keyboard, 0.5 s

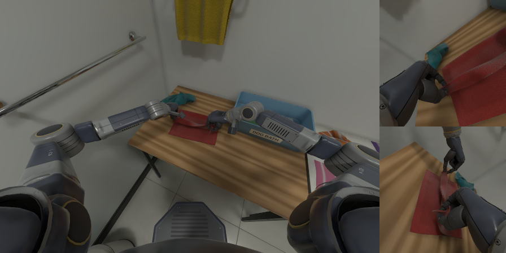R 116 540 403, -9 99 6, -84 -10 53, 0, tips 16 39 123, 17 56 124, 7 45 63, -10 43 56, -22 42 51. L -85 546 490, 4 99 13, -27 14 -95, 0, tips 15 -38 124, 17 -56 124, 7 -45 63, -10 -43 56, -22 -42 51. Base. Head 0 52. Camera 616, 0 79 61, 100 0 0

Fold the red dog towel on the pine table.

R> a7 f32 s18 k1 l1 L> a7 f29 s18 k4 j1
